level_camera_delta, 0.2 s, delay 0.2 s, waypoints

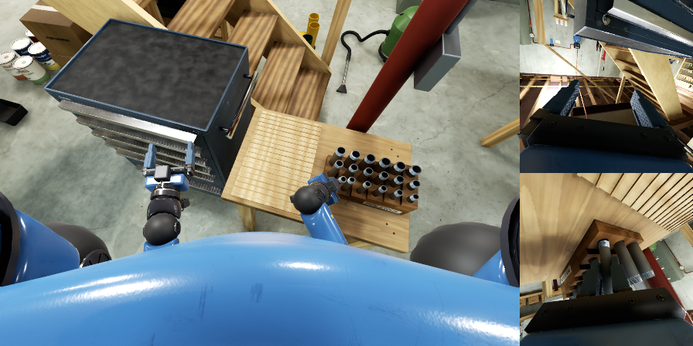R 249 697 270, 56 69 46, -46 -21 86, 21. L -244 523 308, -9 5 99, -100 0 -9, 94. Base. Head 0 66. Camera 1601, 0 91 41, 100 0 0

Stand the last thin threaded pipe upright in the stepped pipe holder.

R500508499497500499490 L500500500 B500500500 E499500
